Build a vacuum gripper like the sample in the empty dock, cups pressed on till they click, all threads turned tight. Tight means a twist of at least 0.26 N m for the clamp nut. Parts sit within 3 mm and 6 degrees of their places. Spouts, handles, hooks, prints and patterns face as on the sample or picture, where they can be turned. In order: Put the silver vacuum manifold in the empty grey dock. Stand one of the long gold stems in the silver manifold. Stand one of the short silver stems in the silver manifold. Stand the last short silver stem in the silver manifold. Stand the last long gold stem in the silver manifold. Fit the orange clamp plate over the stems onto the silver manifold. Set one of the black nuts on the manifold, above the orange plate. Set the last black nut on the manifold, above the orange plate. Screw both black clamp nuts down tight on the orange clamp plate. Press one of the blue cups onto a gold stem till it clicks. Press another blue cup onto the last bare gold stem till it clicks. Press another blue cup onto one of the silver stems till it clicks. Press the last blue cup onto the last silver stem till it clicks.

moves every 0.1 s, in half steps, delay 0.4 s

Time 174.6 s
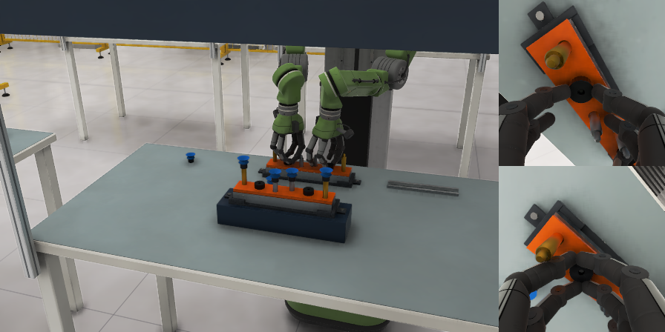C525 R530666623500600500590500543000t518489646i518501643m482506646r482493645e541614699 L558666616494600507420500441019t520516646i518481645m482461647r482534648e615612667

L503498503499514498500r500513498
L503498503499514498500r500512497
L503498501500512500500r500506499
L503498503500512500500r500501500
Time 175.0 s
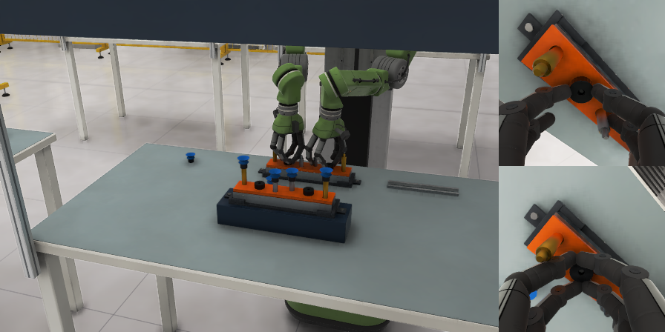C525 R530666623500600500590500543000t518489646i518501643m482506646r482493645e541614699 L559666617495600508409499458019t520516646i518481645m482461647r482538648e615611667

Lr500498501
L503498501
hold
hold
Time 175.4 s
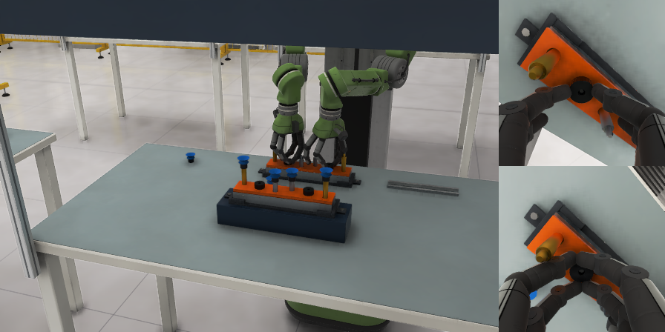C525 R530666623500600500590500543000t518489646i518501643m482506646r482493645e541614699 L559666617496600509406500465019t521516646i518481645m482453647r482551646e615611666

Lt499507499i500501498r500499500
Lt500518499i500491499
Lt500517498i500492498
Rt500502499 Lt500519499i500490499
Lt499504501i500489501
Ri500502502 Lt499497502i500494502
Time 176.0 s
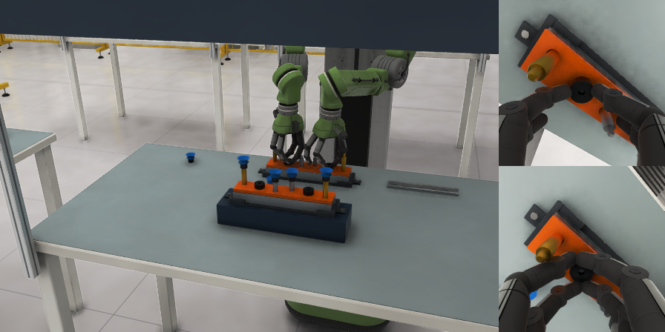C525 R530666623500600500590500543000t518489646i518501643m482506646r482493645e541614699 L559666617497600509406500467020t521518645i518482645m482452646r482548647e615611666

Lt498493502i500497502
hold
Li500501501
hold
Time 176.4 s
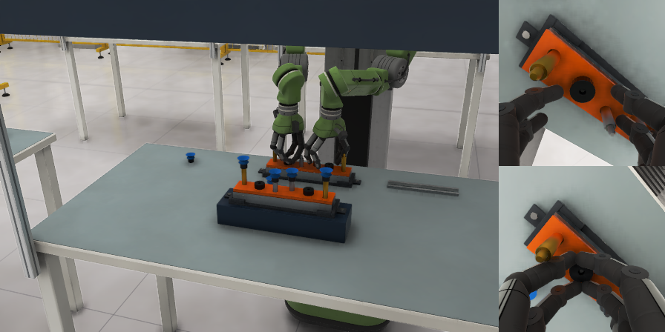C525 R530666623500600500590500543000t518488646i518501643m482506646r482493645e541614699 L559666617497600508405500467051t520538644i518471644m482452646r482548646e615611666

hold
R500504500502498499500t500501499i500504502m500498499r500501499 L500498500t500512500i500489500m500505500r500495500
R498500501502494499500t500494500i500514503m500507500r500493500 L500496500t500517500i500484500m500499500r500500501
R499498503500490500500t500486500i500523503m500517501r500484501 L500496500i500485500m500499500r500501500
R502498504500484500500t500485501i500524503m500519501r500482502 L501494502t500507500
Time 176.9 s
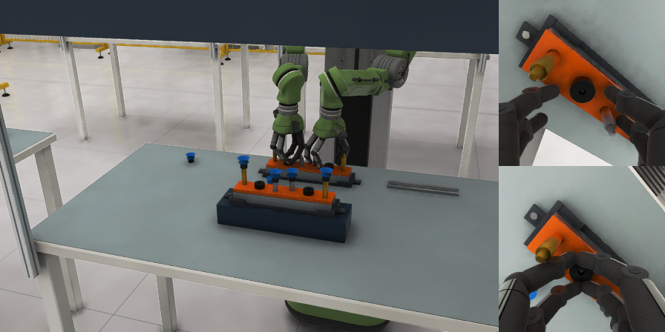C525 R530666623500600500590500543000t518488646i518501643m482506646r482493645e541614699 L559666617497600508405500468047t518531646i518468646m482452646r482548646e615611666

R502496504500478500500t500491500m500516500 L502486504
R501496502500474500500t500497500i500507500m500507500 L503476503
R501496502500472500500i500502500r500498500 L503454501500498500500
R503498501500470500500t500501500 L500436496501494502500
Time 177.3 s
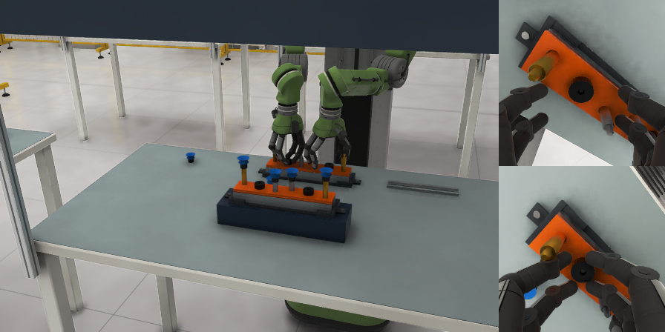C525 R530666623500600500588500548021t518479646i518516646m482515646r482484645e541614699 L559665617497600509405500468077t518547646i518454647m482453647r482547647e615611666

R503500501500470500500i500499500m500499500 L498438486503478503500
R503500501499470498500r500501500 L497452475507462501500
R504498500499470498500 L493472466508450503500
R505498497497472499500i500499500 L493490461509444505500
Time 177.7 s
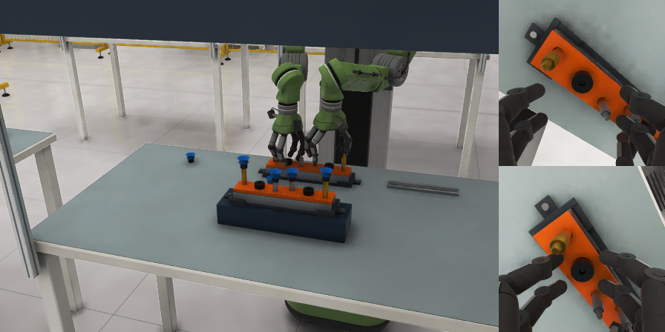C525 R530665623500600501577500564037t518473646i518527646m482526647r482474646e541613699 L559658617497600508406499466080t518548646i518452647m482452646r482548647e615609666

R509500496496474495500t500501500i500499500 L495504460508442507500
R514500496494480492500i500499500 L495506460507440510500
R515502495494486492500 L495508460507440510500
R514504496495492494500 L496508462504440509500
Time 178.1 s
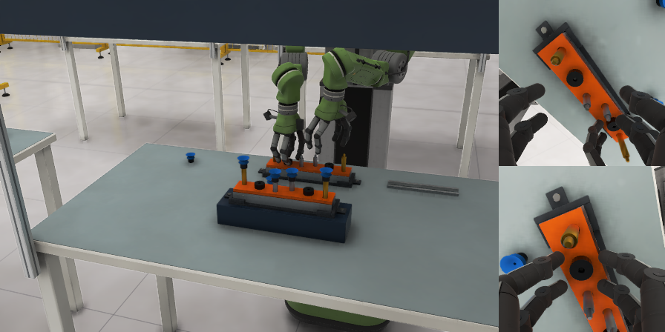C525 R531665623501600500560499580036t518474646i518526646m482525647r482475646e541612699 L558650611491599511420500440080t518548646i518452647m482452646r482548647e613605661

R508506498497496495500 L494508463502440510500
R503508501 L494508463502440510500
L494510463502440510500
L493510461501440511500
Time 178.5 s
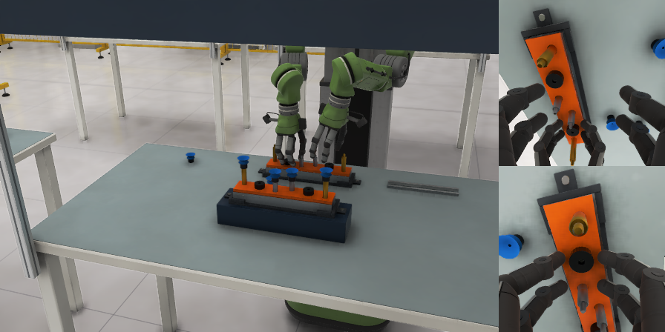C525 R533666621506600497549500587034t518475646i518525646m482525647r482475646e541613699 L556651602480597511453500412080t518548646i518452647m482452646r482548647e613607656

L493512461499440512500
L493512461497440512500
Ri500499501 L494512463496440511500
L494512463495440509500
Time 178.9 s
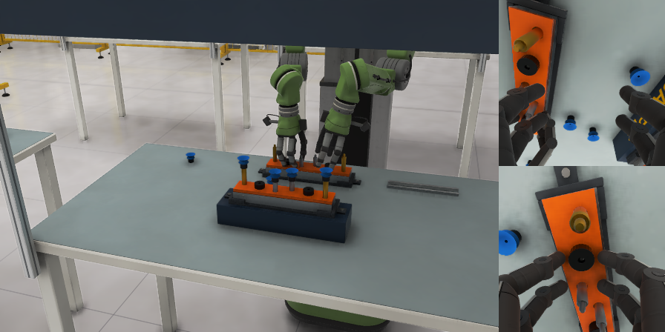C525 R534667621508600496548499588034t518475646i518525646m482525647r482475646e540613699 L554653593471596502496501400080t518548646i518452647m482452646r482548647e614609655

L491512462493438510500
L490514465492440510500
R501504502 L492514468493444508500
L494512472494452507500
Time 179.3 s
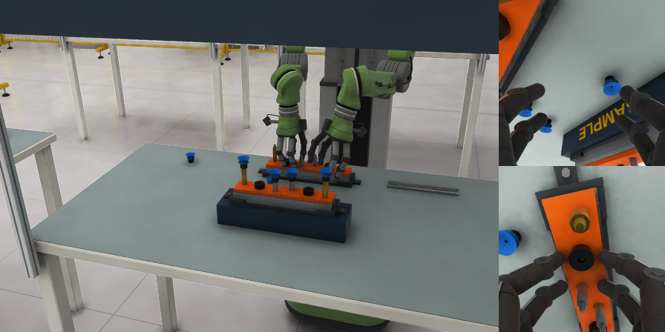C525 R534667621508600497548499588034t518475646i518525646m482525647r482475646e540613699 L553656584466593486539500408080t518548646i518452647m482452646r482548647e616612656

L494508478495464504500
L496504486495476503500
L499502494496488502500
L502502499
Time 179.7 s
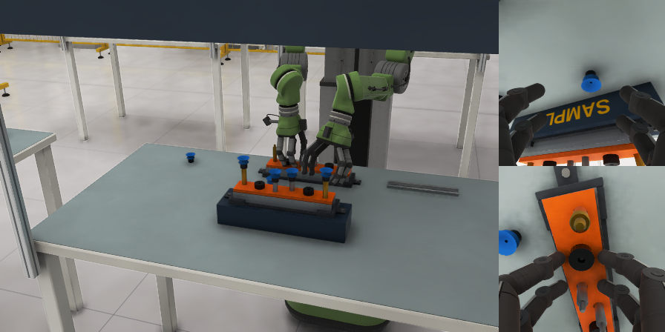C525 R534666621508600497548499588034t518475646i518525647m482525647r482475646e540613699 L551659576470590468574500433080t518548646i518452647m482452646r482548647e615613658

hold
hold
R501502502498500501500t500502500i500497500m500497500r500502500
R501500502t500504500i500495500m500495500r500505500
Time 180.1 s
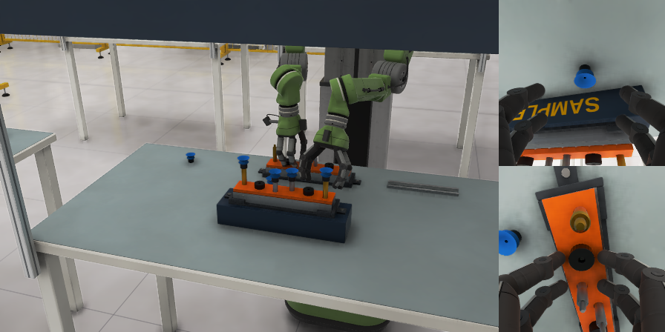C525 R534666621508600497548499588034t518475646i518525647m482525647r482475646e540613699 L550660573474588461583500444080t518548646i518452647m482452646r482548647e613613658

Rm500495500
R502500504498500501500t500504500i500495500m500495500r500505500
Rt500504500i500495500m500495500r500505500
R501500502t500504500i500495500m500495500
Rt500499500i500499500m500495500r500505500
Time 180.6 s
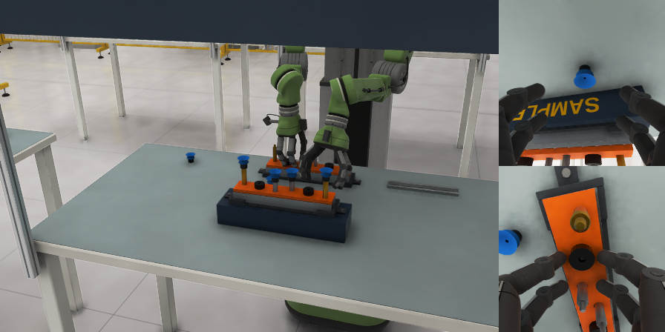C525 R534666621508600496548500588030t518477646i518523647m482523647r482477646e540613699 L550660573474588461583500444080t518548646i518452647m482452646r482548647e613613658

Rm500495500r500505500
Rm500495500
Rm500495500r500505500
Rm500495500r500505500
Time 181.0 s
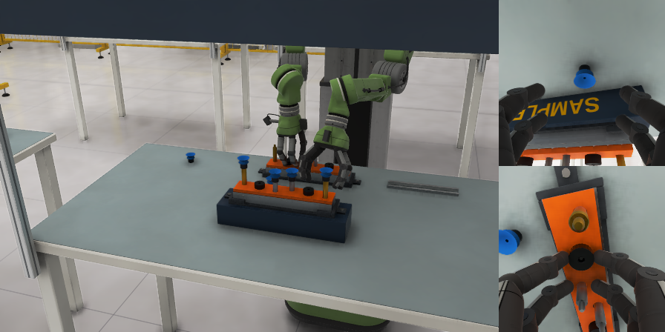C525 R534666621507600496548500588024t518480647i518520647m482517647r482483646e541613700 L550660573474588461583500444080t518548646i518452647m482452646r482548647e613613658

Ri500499500m500495500r500505500
Ri500499500m500495500r500505500
Ri500499500m500495500r500505500
Rt500508498i500489496m500489495r500510495
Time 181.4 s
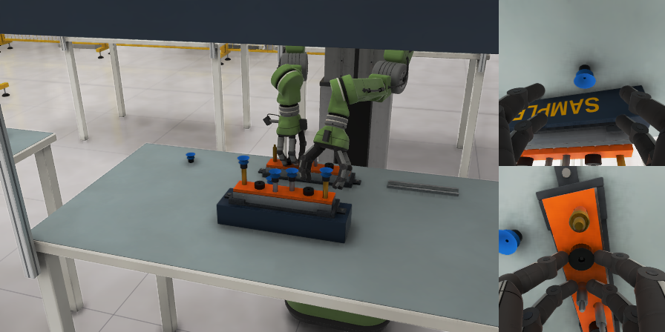C525 R534666621507600496548500588025t518479646i518520647m482511647r482488646e541613700 L550660573474588461583500444080t518548646i518452647m482452646r482548647e613613658

Rt500520492i500471487m500473483r500527484
Rt500530484i500458474m500461468r500539469
Rt500524488i500464481m500467476r500532477
Rt500524488i500464480r500532477
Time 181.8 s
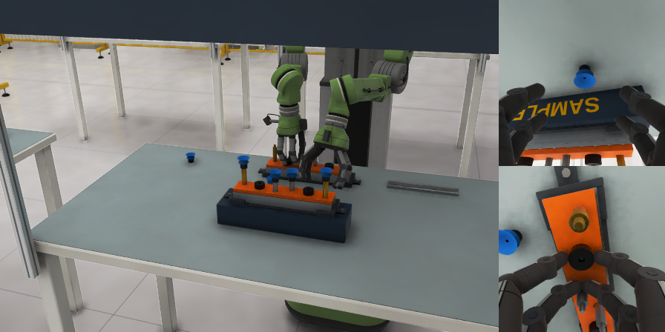C525 R534666621507600496548500588025t518479646i518520647m482507647r482492647e541613700 L550660573474588461583500444080t518548646i518452647m482452646r482548647e613613658

Rt500527486i500461477m500464473r500535474
Rt500530484i500457473m500461469r500539470
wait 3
R502498499
hold
hold
R503498501
hold
Rm500498497r500501498
Rm500511502r500488502
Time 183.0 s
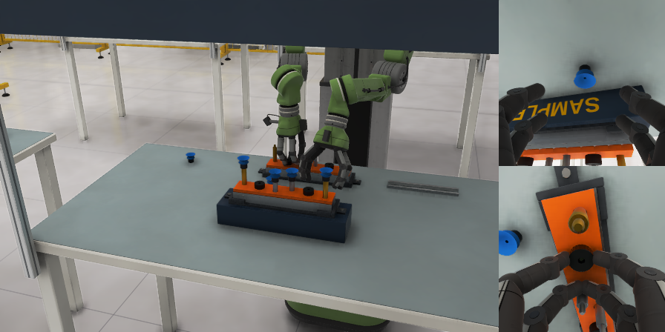C525 R534667621507600496548500588019t518482645i518518646m482504645r482495645e541613700 L550660573474588461583500444080t518548646i518452647m482452646r482548647e613613658

Rm500512502r500488502
Rm500513503r500486503
Rm500513502r500486502
Rm500513501r500486501
Rm500513501r500487501
Rm500513500r500487500
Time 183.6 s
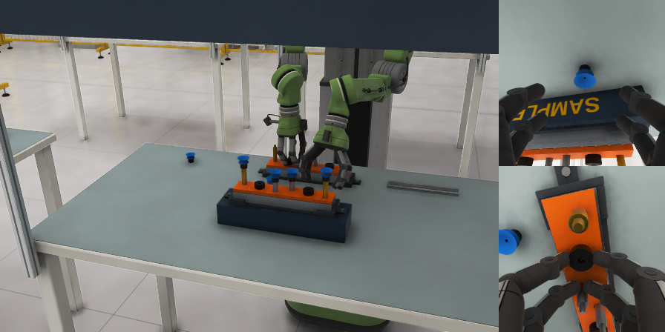C525 R534667621507600496548500588019t518482645i518518646m482511646r482488646e541613700 L550660573474588461583500444080t518548646i518452647m482452646r482548647e613613658

hold
hold
hold
hold
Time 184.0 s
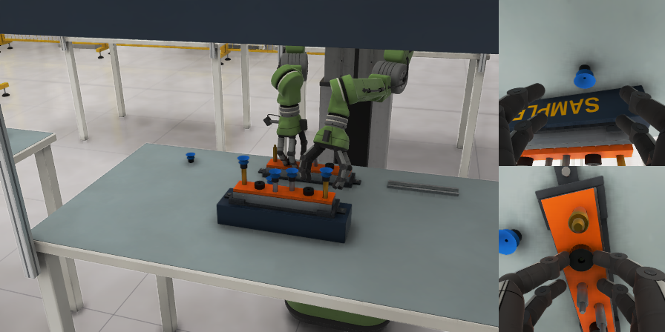C525 R534667621507600496548500588019t518482645i518518646m482527648r482472648e541613700 L550660573474588461583500444080t518548646i518452647m482452646r482548647e613613658

hold
R500498500500514500500
R499498498500528500500
R498498496500532500500
R498498496500534500500
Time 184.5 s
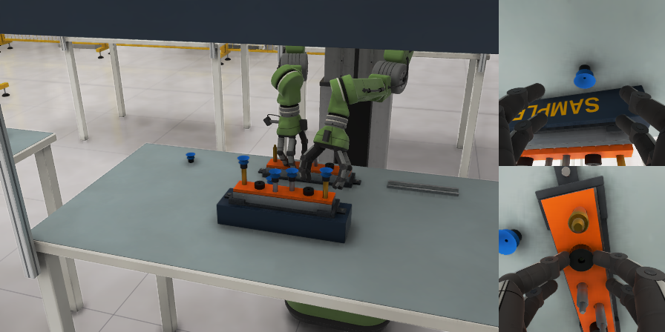C525 R534667621507600496548500588019t518482645i518518646m482536648r482463648e541613700 L550660573474588461583500444080t518548646i518452647m482452646r482548647e613613658

R498498496498534501500
R497498497498534501500
R497498497500536500500
R497498497500536500500
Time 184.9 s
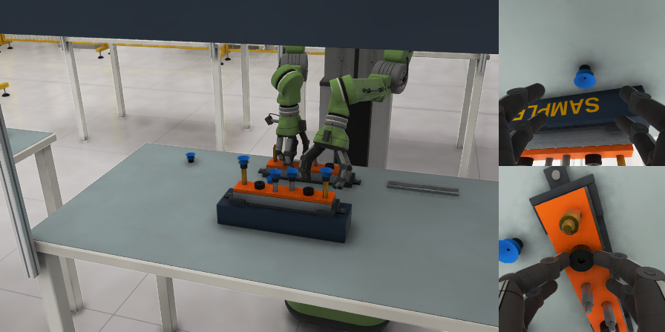C525 R534667620507600495561500579019t517482645i518517645m482536648r482463648e541614700 L550660573474588461583500444080t518548646i518452647m482452646r482548647e613613658

R497498499500526500500
R499498498500518500500
R501498502500500500500
hold
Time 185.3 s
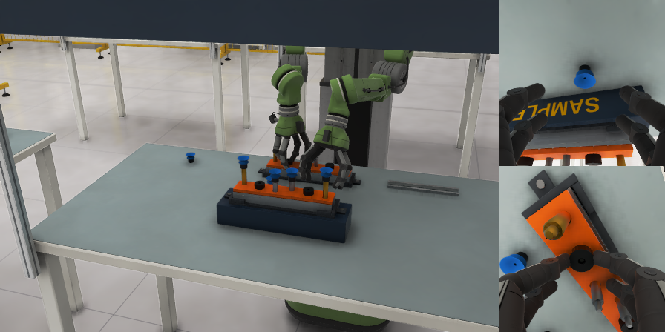C525 R533667620505600493578500562019t516482645i518518645m482536648r482463648e541614700 L550660573474588461583500444080t518548646i518452647m482452646r482548647e613613658

hold
hold
hold
Rt502519491i500467483m500512498r500490498
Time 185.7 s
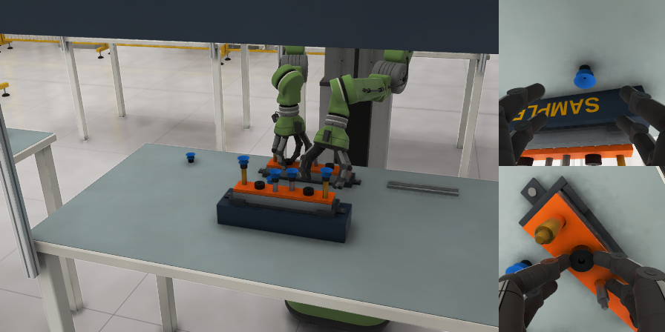C525 R533667620505600493584500555019t516482645i518518646m482536648r482463648e541615700 L550660573474588461583500444080t518548646i518452647m482452646r482548647e613613658

Rt500482500i500509500
Rt500482499i500509499r500491499
Rt500482499
Rt500492500i500511500
R501500502500500500500t501502501i500508501
Rt502505502i500505502
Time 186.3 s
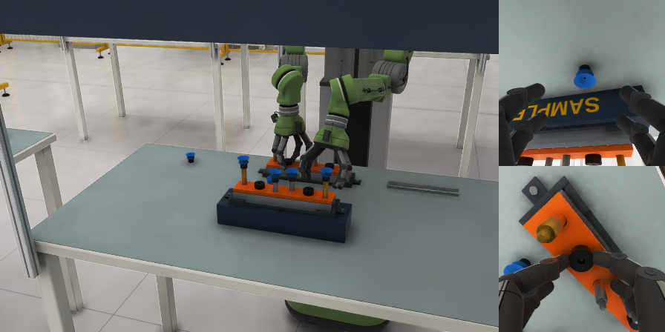C525 R533667620505600493583500556022t516480645i518517645m482543647r482456647e541614700 L550660573474588461583500444080t518548646i518452647m482452646r482548647e613613658

Rt502505501
Ri500500501
hold
Ri500499501
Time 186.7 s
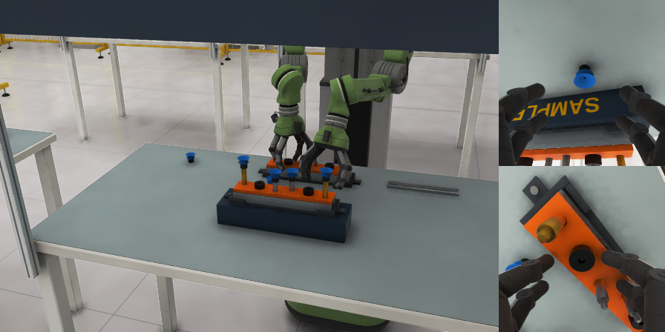C525 R532667619505600493584500555050t516464645i518530645m482548646r482453647e541614700 L550661572474588461583500444080t518548646i518452647m482452646r482548647e613613658

hold
R501500502500498500500t500502500i500498500m500497500r500502500
R503500503500486500500t500504501i500495500m500491501r500508500
R504500505500474500500m500487501r500512500
R504500505498468501500t500504500m500488500r500512500
R504502505498468501500m500488500r500512500
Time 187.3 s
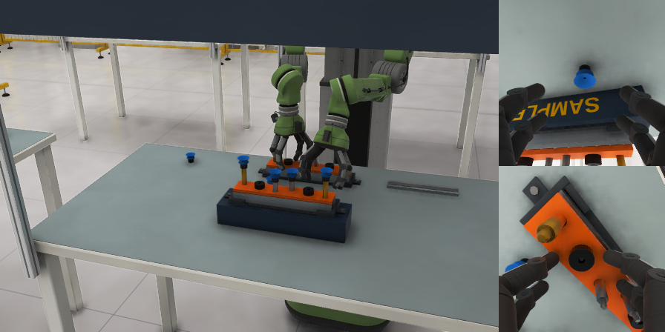C525 R533666619505600493583500555046t518469646i518531647m482548646r482453647e541614700 L550660573474588461583500444080t518548646i518452647m482452646r482548647e613613658

R504502505500466500500m500489500r500512500
R503502507500466500500t500513496i500481494m500483496r500517496
R503500507500468500500t500525491i500466486m500468488r500531488
R503500505500470500500t500498501i500503501m500500501r500501500
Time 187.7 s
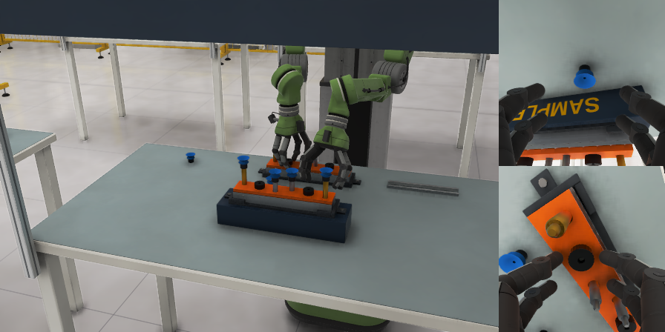C525 R533666620506600494572500570037t518473647i518526647m482535647r482464647e541614700 L550660573474588461583500444080t518548646i518452647m482452646r482548647e613613658

R502498504500480500500t500493502i500510503m500509504
Rt500492502i500510502r500485506
Rt500494501i500508501m500507501
Ri500506501
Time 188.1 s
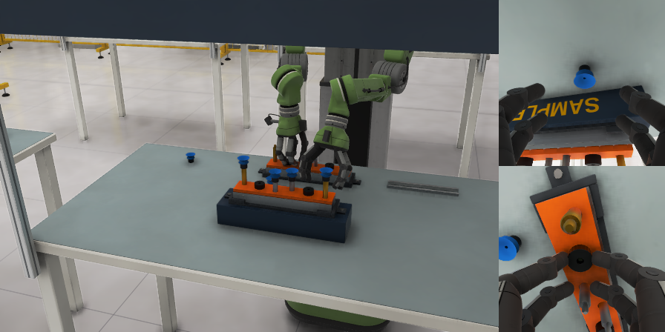C525 R534667621507600496553500585021t518481645i518517644m482511641r482489641e541614700 L550661572474588461583500444080t518548646i518452647m482452646r482548647e613613658

Rt500501500i500501500
Ri500498500
R501496502t500506500i500494500m500495500r500505500
R502494499498500501500
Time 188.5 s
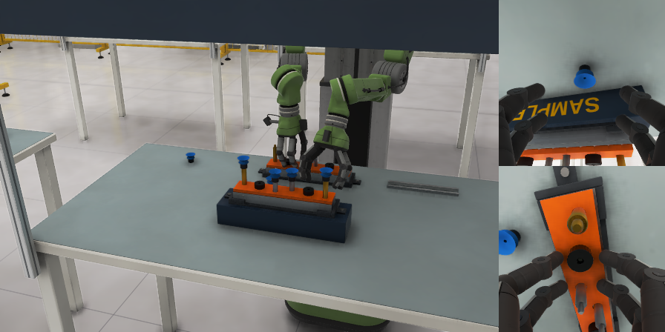C525 R534667621508600496548500588039t518473647i518527647m482525647r482475646e541613699 L550660573474588461583500444080t518548646i518452647m482452646r482548647e613613658

R502494499t500503500i500494500r500505500
Rt500499500i500494500m500495500r500505500
Ri500494500m500495500r500505500
Ri500494500m500495500r500505500
R500498500i500499499m500495500r500505500
